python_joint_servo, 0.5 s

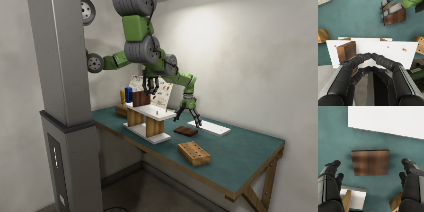R joints -14 13 42 20 27 -90 123, 551 -78 65, 0 0 -100, 13 -99 0, 126, tips 18 -79 144, 18 79 144, -18 79 143, -18 -79 144. L joints -24 -40 81 70 123 144 -129, 383 63 250, 0 0 -100, -10 -99 0, 0, tips 18 7 146, 18 -6 146, -18 -5 146, -18 8 146. Torso joints 831. Base. Camera -381 -788 503, 67 69 -28, 72 -70 0
right.servo_j([-0.250, 0.225, 0.741, 0.357, 0.463, -1.573, 2.150])
right.gripper.move(0.126)
right.move_thumb(0.018, -0.079, 0.144)
right.move_index(0.018, 0.079, 0.144)
right.move_middle(-0.018, 0.079, 0.143)
right.move_ring(-0.018, -0.079, 0.144)
left.servo_j([-0.419, -0.690, 1.412, 1.219, 2.145, 2.517, -2.251])
left.gripper.move(0.000)
left.move_thumb(0.018, 0.007, 0.146)
left.move_index(0.018, -0.006, 0.146)
left.move_middle(-0.018, -0.005, 0.146)
left.move_ring(-0.018, 0.008, 0.146)
torso.move(0.831)
base.move(0.000, 0.000, 0.000)

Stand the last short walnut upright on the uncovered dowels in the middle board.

right.servo_j([-0.248, 0.326, 0.598, 0.302, 0.426, -1.459, 2.102])
right.move_thumb(0.018, -0.079, 0.143)
left.servo_j([-0.419, -0.698, 1.436, 1.212, 2.131, 2.534, -2.264])
left.move_thumb(0.018, 0.005, 0.145)
left.move_index(0.018, -0.002, 0.145)
left.move_middle(-0.018, 0.000, 0.144)
left.move_ring(-0.018, 0.004, 0.144)
torso.move(0.825)
